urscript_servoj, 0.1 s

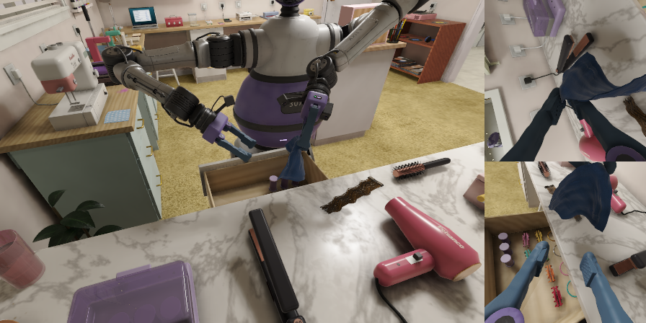R joints 92 86 -101 123 123 -36 -47, 436 -257 313, 37 73 -57, 89 -45 -1, 47. L joints 125 -3 -124 101 43 -38 -149, 528 -140 368, 69 -50 -53, -54 13 -83, 2. Torso joints 130. Camera 971 -383 694, -78 16 -61, 23 97 -3
servoj([1.6021, 1.4947, -1.7583, 2.1428, 2.1444, -0.6288, -0.8192]) # right
rq_move(136) # right
servoj([2.1766, -0.0581, -2.1669, 1.7573, 0.7426, -0.6593, -2.5933]) # left
rq_move(251) # left
set_torso([0.130])

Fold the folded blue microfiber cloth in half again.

servoj([1.6017, 1.4938, -1.7582, 2.1410, 2.1471, -0.6302, -0.8225]) # right
servoj([2.2035, -0.1482, -2.1607, 1.7211, 0.8679, -0.8028, -2.5507]) # left
rq_move(248) # left
